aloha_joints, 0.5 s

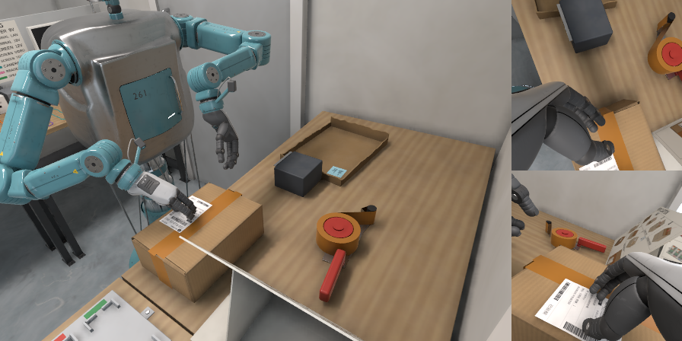R joints 13 45 -15 124 39 -62 46, 469 -219 126, 10 41 -90, 99 -4 10, 35, tips 7 22 123, 21 72 125, 4 71 125. L joints 89 11 -90 100 -119 78 21, 496 -77 196, 46 -71 -54, 0 -60 80, 25, tips 15 -27 124, 21 -67 126, 4 -67 125. Torso joints 325. Base. Camera 991 -578 645, -51 64 -57, 81 59 -6
[1.554, 0.192, -1.575, 1.742, -2.083, 1.353, 0.366, 0.26, 0.015, -0.027, 0.124, 0.021, -0.067, 0.126, 0.004, -0.067, 0.125, 0.234, 0.779, -0.262, 2.160, 0.686, -1.089, 0.794, 0.36, 0.007, 0.022, 0.123, 0.021, 0.072, 0.125, 0.004, 0.071, 0.125, 0.325, 0.000, 0.000, 0.000]

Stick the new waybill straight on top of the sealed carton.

[1.554, 0.192, -1.575, 1.741, -2.082, 1.352, 0.364, 0.26, 0.015, -0.027, 0.124, 0.021, -0.067, 0.126, 0.004, -0.067, 0.125, 0.299, 0.636, -0.380, 2.171, 0.522, -1.172, 0.856, 0.39, 0.017, 0.019, 0.125, 0.021, 0.072, 0.125, 0.004, 0.071, 0.125, 0.325, 0.000, 0.000, 0.000]
